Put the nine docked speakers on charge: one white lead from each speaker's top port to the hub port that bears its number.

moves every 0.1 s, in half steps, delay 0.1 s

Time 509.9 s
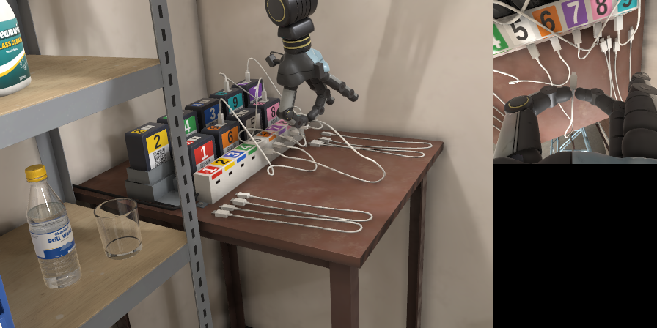C521 R526590541510598514574483565004t500483658i530608670m500510661r470626656e527413494

R454516502485474490500
R453522504482472491500e501536521
R457528505482472491500e505540527
R457528510486476493500e500544522
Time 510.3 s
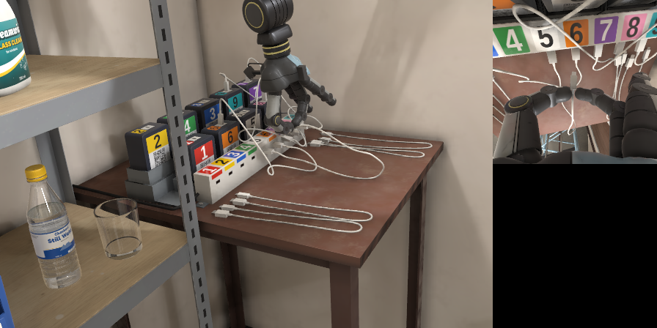C521 R517594542515599506559486579004t500483658i530608670m500510661r470626656e526420497

R458526513489482495500e496542516
R460514513e497530510
R471504514
R478492513502500505500
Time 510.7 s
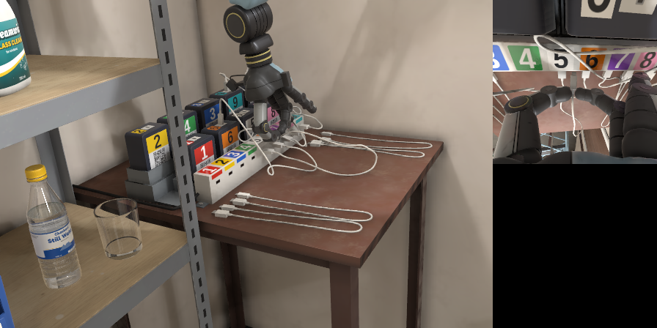C521 R509598544518598502552489584004t500483658i530608670m500510661r470626656e525427499

R484490510502498510500
R487488509502498514500
R488492510502500514500
R489494508504500513500
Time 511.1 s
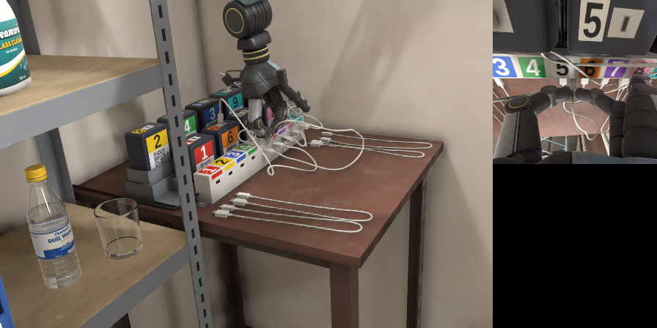C521 R506596547510599504552491585004t500482658i530608670m500510660r470626656e529424502

R492498503504500511500
R496500500504500506500
R499498502
R506492496
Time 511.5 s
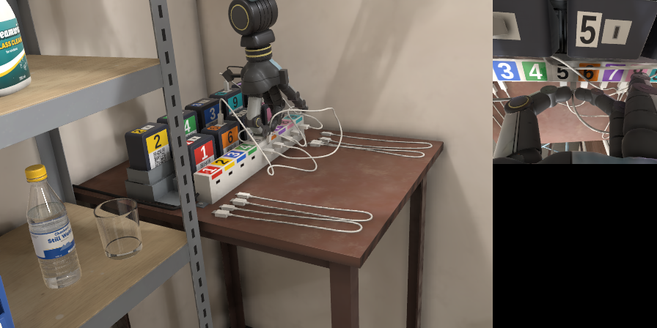C521 R505595547505600506553492585004t500482658i530608670m500510660r470626656e530422503

R514482494
R522464500500502500500
R525452512500506500500
R523450521501518498500
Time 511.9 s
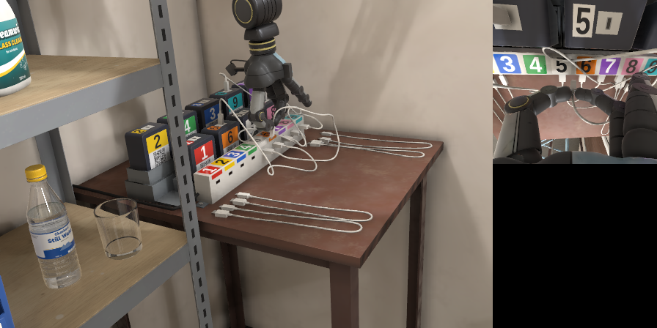C521 R509589547505600506554492584004t500482658i530608670m500510660r470626656e533416502

R520456523500530496500
R515460523501538494500
R513460524501540494500
R513460524502540496500
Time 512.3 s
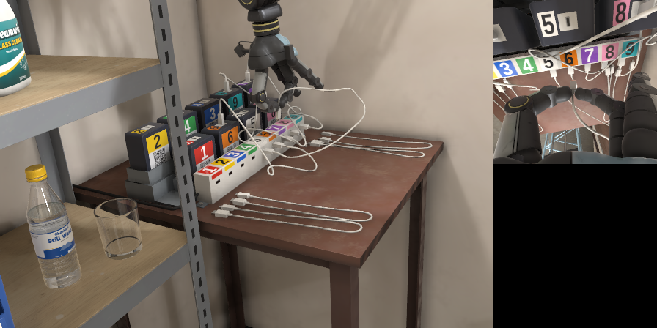C521 R512581552509599505572490569004t500482658i530608670m500510660r470626656e533411500

R513458529502540496500
R512460530499538497500
R507462530497538501500
R505464534497538501500
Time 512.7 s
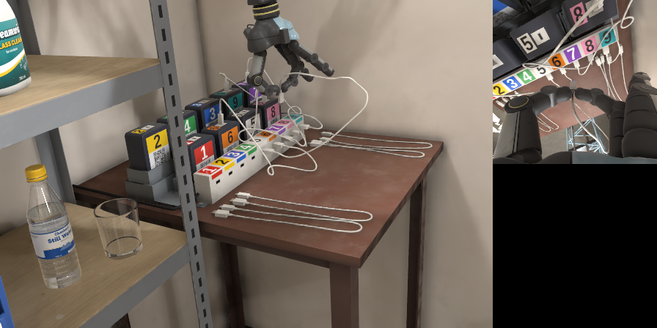C521 R515573557512599502586489549004t500482658i530608670m500510660r470626656e533408498

R500464536496540503500
R497466537495540502500e518498518
R496468538494538504500
R495468538493536505500
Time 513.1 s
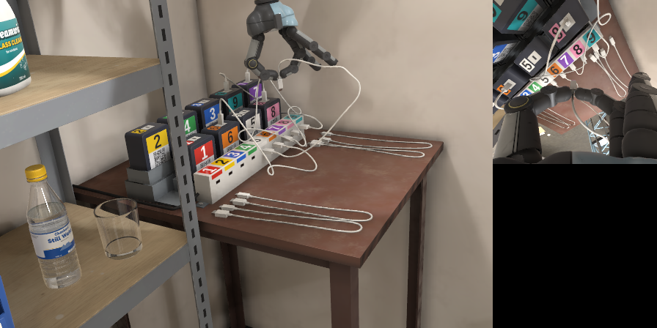C521 R515566564510599497597491523004t500482658i530608670m500510660r470626656e536407500

R489470535490536506500
R479474528489538508500
R469482518489538508500
R462492505487536507500
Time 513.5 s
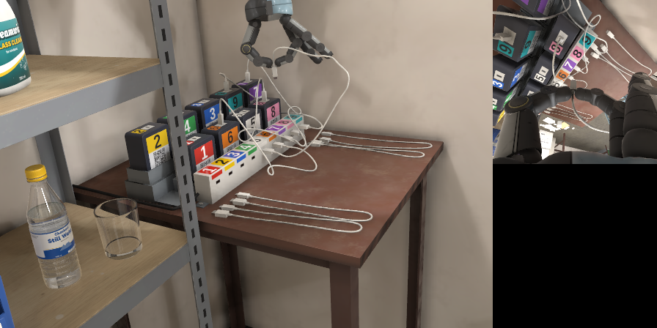C521 R510560571502599488600497494004t500482658i530608670m500510660r470626656e540408506

R458502495486536506500
R459512488485536508500
R463518488484536510500
R471524486484534510500
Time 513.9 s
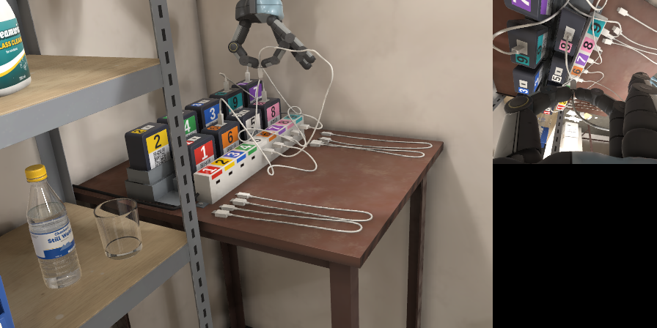C521 R502562568493597478595500470004t500482658i530608670m500510660r470626656e541414509

R475530488483534507500
R479540485485530508500
R482548487487526507500
R484548492493516505500
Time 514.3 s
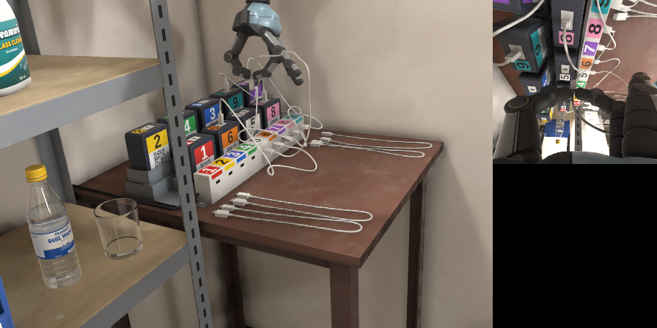C521 R497569566483594471587500450004t500482658i530608670m500510660r470626656e543421514

R487544496
R491528500
R498512499
hold
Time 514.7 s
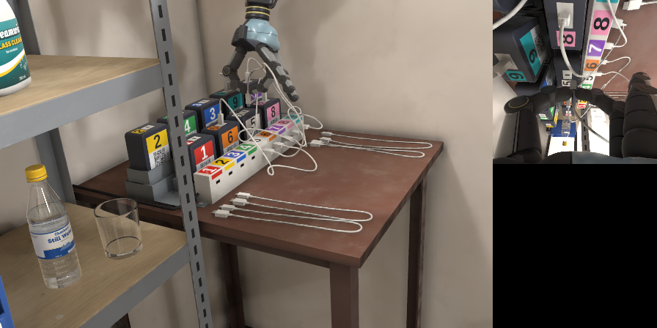C521 R495576565481593470585500448004t500482658i530608670m500510660r470626656e542426516

hold
hold
hold
hold
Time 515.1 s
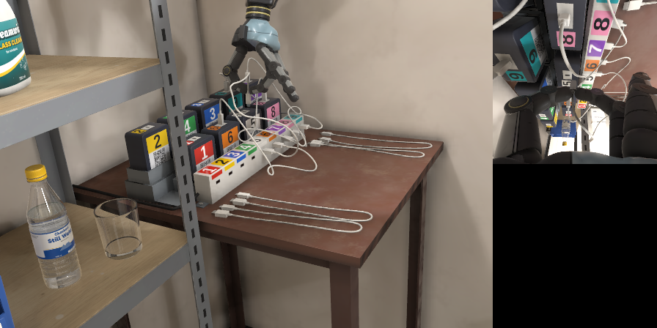C521 R495576565481593470585500448004t500482658i530608670m500510660r470626656e542426516

hold
hold
hold
R492504503503502504500
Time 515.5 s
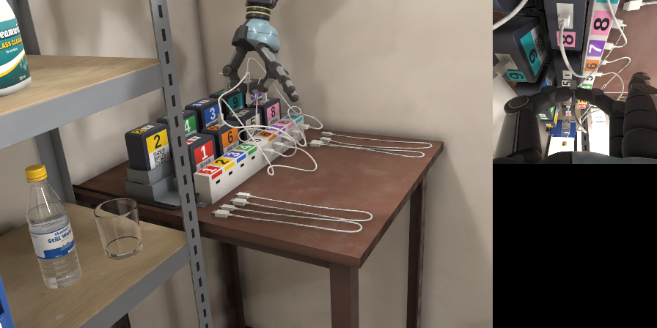C521 R495576565481593470585500448004t500482658i530608670m500510660r470626656e542426516

R482510504505504507500
R482514504505504507500
R488514501
R495510502
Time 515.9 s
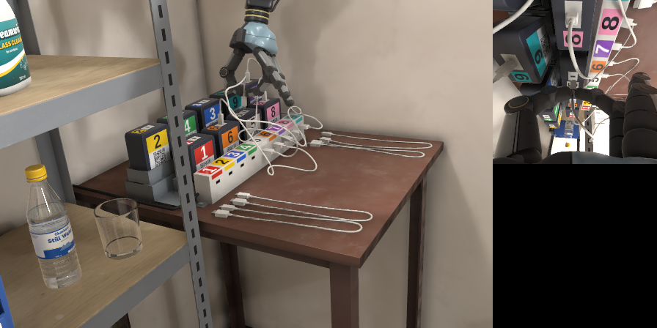C521 R492578566477593473584505446004t500482658i530608670m500510660r470626656e543427516

R498504499502500501500
R500500500
hold
hold
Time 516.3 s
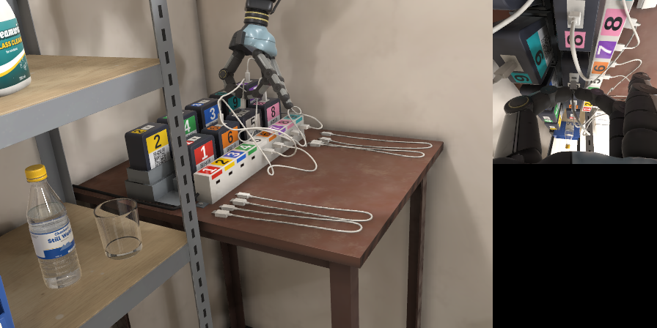C521 R492578566476594474584506446004t500482658i530608670m500510660r470626656e543427516

hold
hold
hold
hold
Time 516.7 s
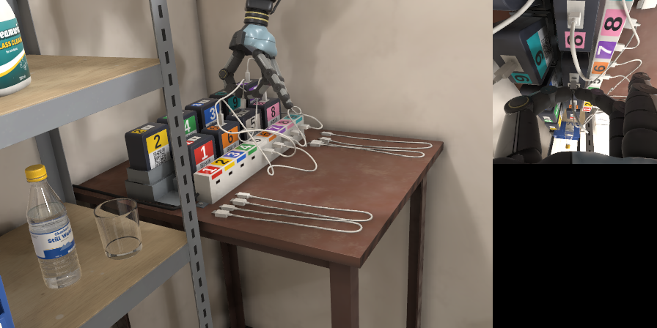C521 R492578566476594474584506446004t500482658i530608670m500510660r470626656e543427516

hold
hold
hold
hold
R500500500504500496500
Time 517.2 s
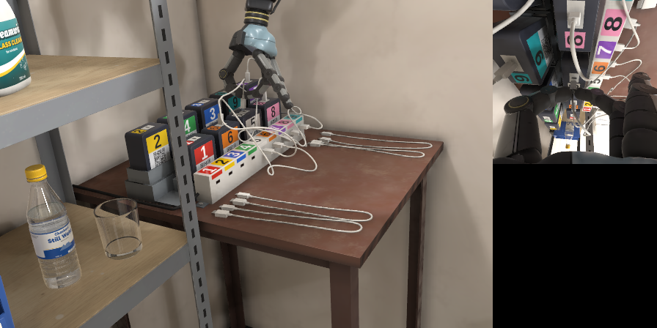C521 R492578566477594474584506446004t500482658i530608670m500510660r470626656e543427516

R500500500508500493500
R497500496507500495500
R499502497
hold
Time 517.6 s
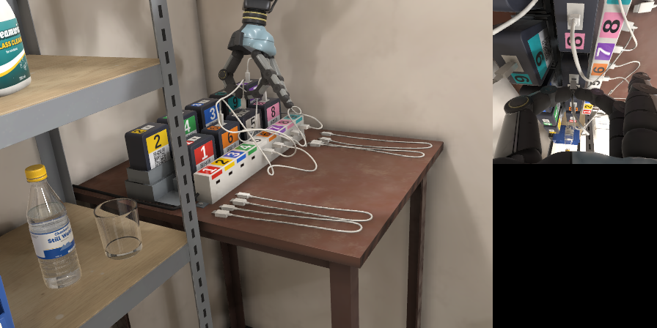C521 R492579566479595477584505446004t500482658i530608670m500510660r470626656e540426514

R501502503
hold
hold
hold
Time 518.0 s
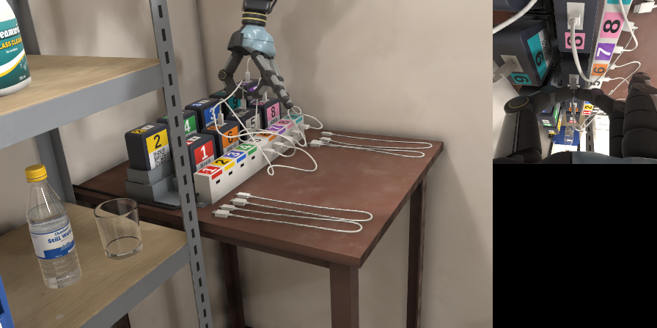C521 R492579566480595477584505446004t500482658i530608670m500510660r470626656e540426514

hold
hold
hold
R502500501
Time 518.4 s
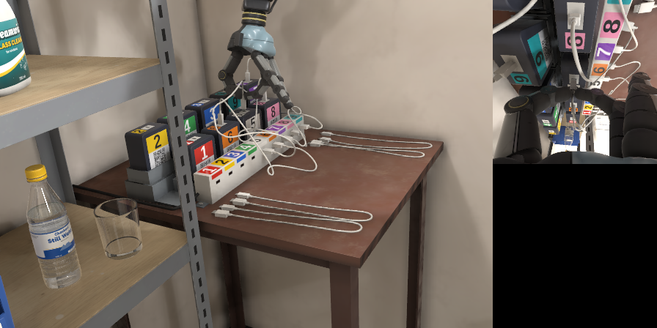C521 R492579566480595477584505446004t500482658i530608670m500510660r470626656e540426514

R502502501
hold
R500504500
R500506500
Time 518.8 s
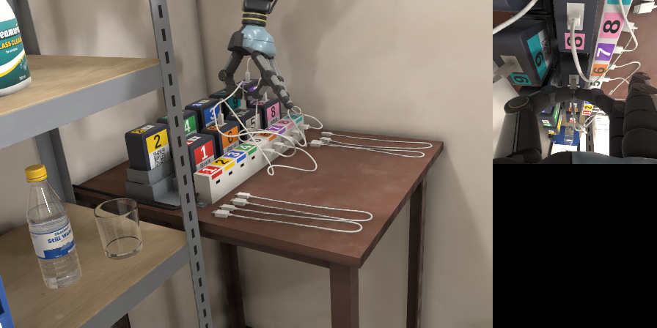C521 R492579566479595477584505446004t500482658i530608670m500510660r470626656e540427514

hold
hold
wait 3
R501506498
R501510498
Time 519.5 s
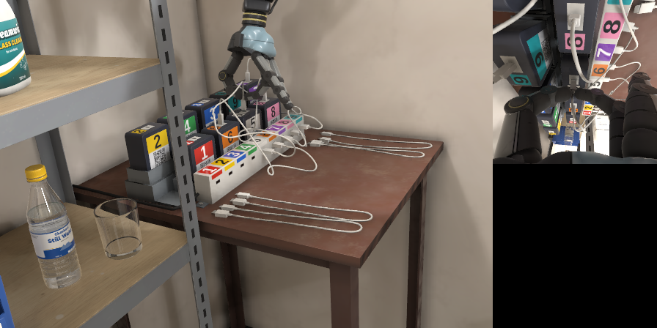C521 R492579566479595477584505446004t500482658i530608670m500510660r470626656e540427514

R502512501
R502514501
R501514498
R499514497
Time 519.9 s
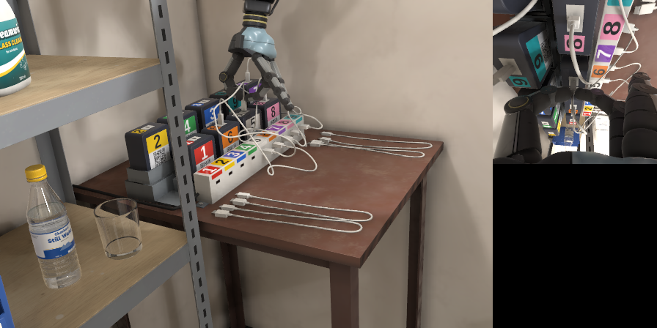C521 R492580567479595477584506446004t500482658i530608670m500510660r470626656e540428515

R499516497
R499518497i500505496
hold
hold
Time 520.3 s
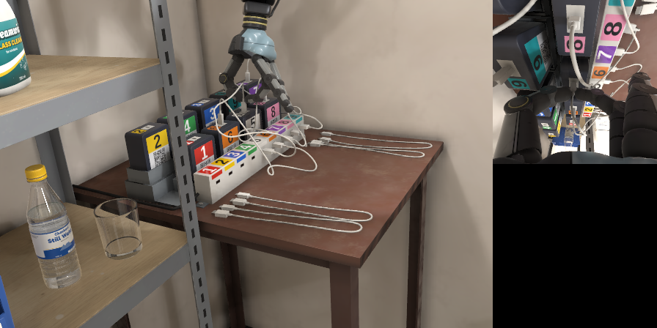C521 R492581567479595477584506446004t500482658i530608670m500510660r470626656e540428515

R499508497t500513492i500505496
R501504498
R499500497
R501498498
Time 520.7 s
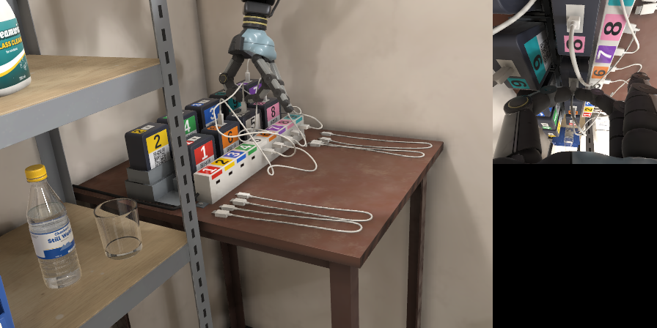C521 R492581566479595477584506446004t500482658i530607671m500510660r470626656e540428515

R501496498
hold
hold
hold
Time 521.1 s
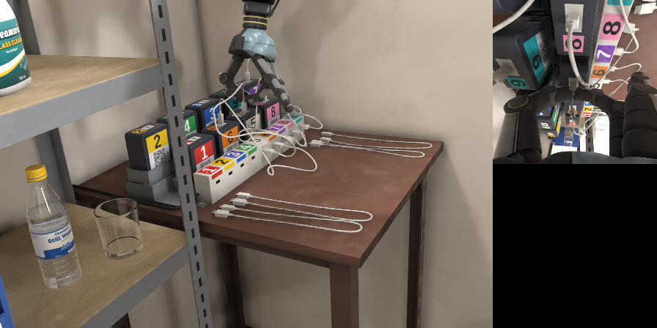C521 R492581566480595477584505446004t500482658i530606671m500509660r470626656e540428514

Rt500502499i500518486m500506500r500499501
Rt500498499i500520484m500511500
Rt500495500m500515500
Rt500494500i500509492m500511500r500499501
Rt500496500m500503500
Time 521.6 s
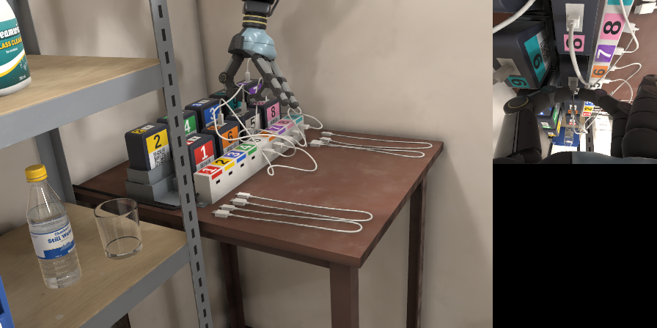C521 R492581566480595477584505446017t500480658i530622659m500520660r470625656e540428514

hold
R500498500
R500494500
R500488500m500499500
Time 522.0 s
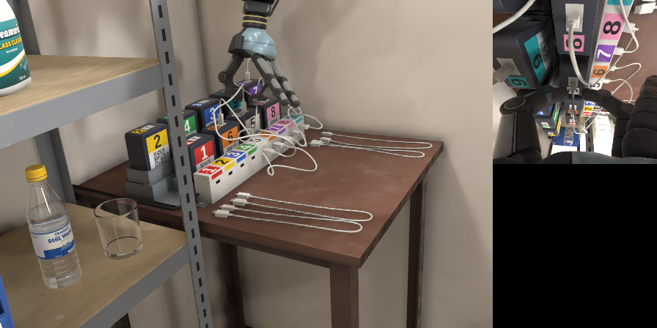C521 R492581566479595477584505446020t500477658i530623659m500521660r470625657e540428514

R503482504
R505468507
R509452509t500501500
R511428505
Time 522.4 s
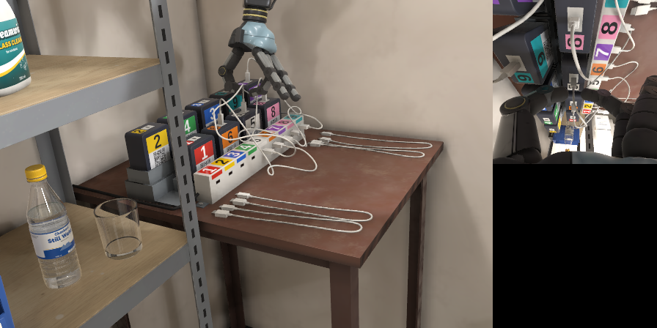C521 R493574567479595478584506446020t500477658i530623658m500520660r470625657e541423514

R515406501
R527400495501500498500
R551414483
R577444471501498494500
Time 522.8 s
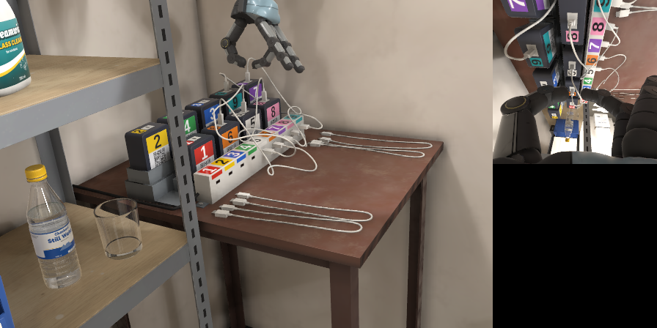C521 R499556566480596478584506446019t500478657i530623658m500520660r470625657e545406509

R597472466504498491500
R605496461506498487500e521446479
R606508457508498484500e516456481
R605520454511496483500e504468479
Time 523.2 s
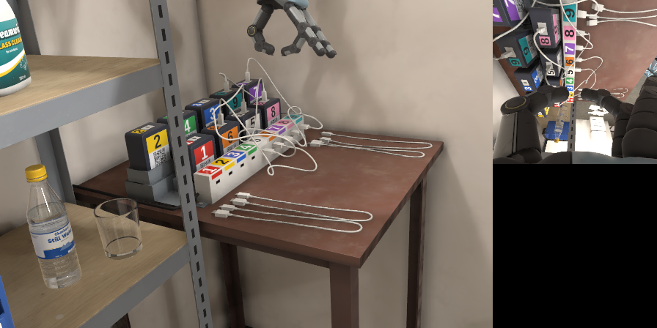C521 R519553559487598483585502447019t500478657i530623658m500520660r470625657e550394505

R598534451513496482500
R593546448514498480500
R592550450517498479500
R593552448520498479500
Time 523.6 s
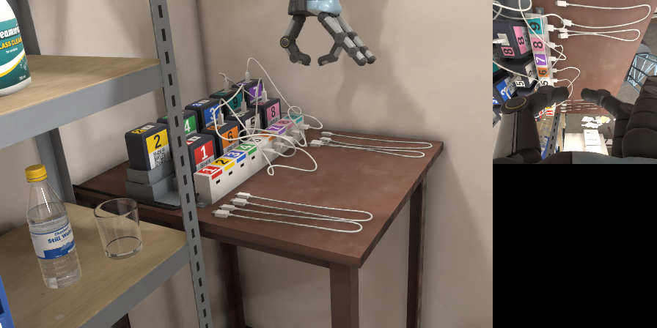C521 R536560551497600491586498448019t500478657i530623658m500520660r470625657e549391502

R593552448522498478500
R591552447524498474500
R589552446527496473500
R587552447529496472500
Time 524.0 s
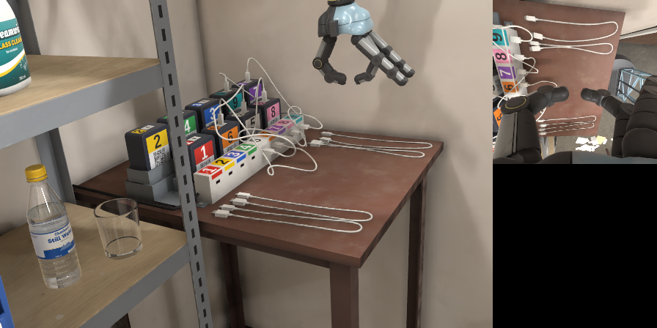C521 R555570541512599506586493449019t500478657i530623658m500520660r470625657e543393498

R588552448531498473500
R587550452529498474500
R587552452527498478500e426590470
R581564467520500483500e452598503
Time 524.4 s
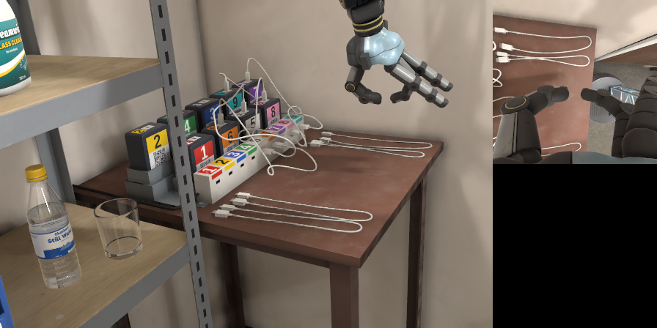C521 R575582530529592527585488449019t500478657i530623658m500520660r470625657e527408491

R571580488512500490500e491602549
R556584508e517592569
R539574515e522576560
R521550512
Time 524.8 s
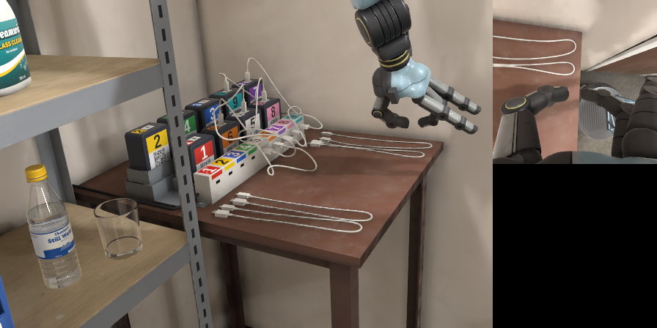C521 R587596530533589532584487448019t500478657i530623658m500520660r470625657e527423499

R508522506
hold
hold
hold
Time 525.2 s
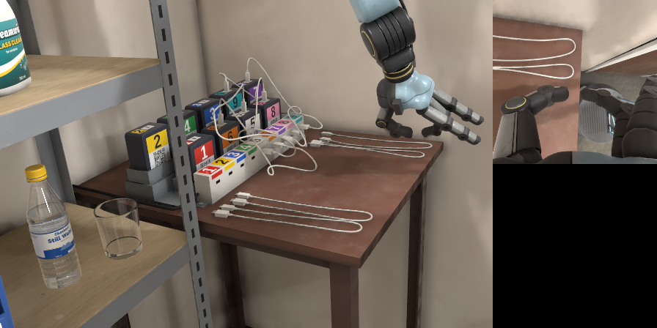C521 R588600531533589532585487448019t500478657i530623658m500520660r470625657e529430504

hold
R512520517
R525540535
R530554542
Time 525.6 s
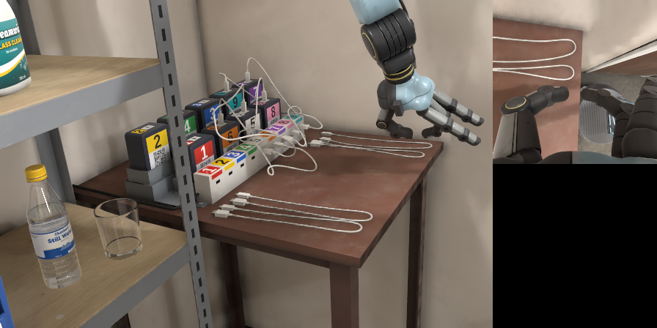C521 R591604534533589532584487448019t500478657i530623658m500520660r470625657e531433507

R526552538
R518544522
R510534512
R504526506
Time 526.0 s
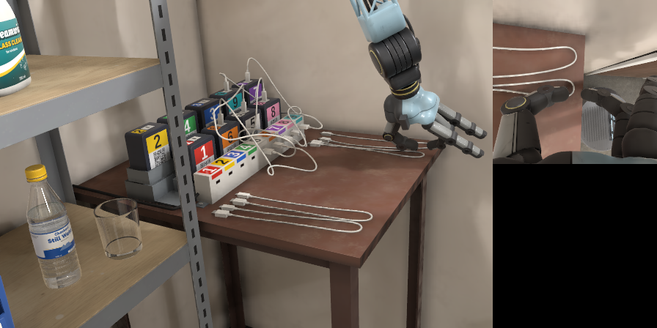C521 R594613540533589531584487448019t500478657i530623658m500520660r470625657e535442514

R501520503
hold
R500502500
Rt500499501
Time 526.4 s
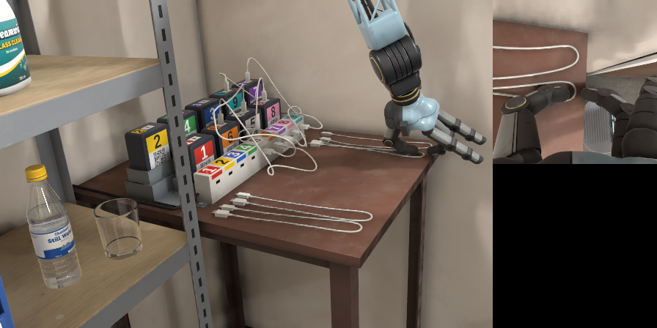C521 R595615540533589532584487448018t500479657i530623658m500520660r470625657e536445514

hold
Rt500499502
R496502494
R489502486t500498502
R476502472t500498502
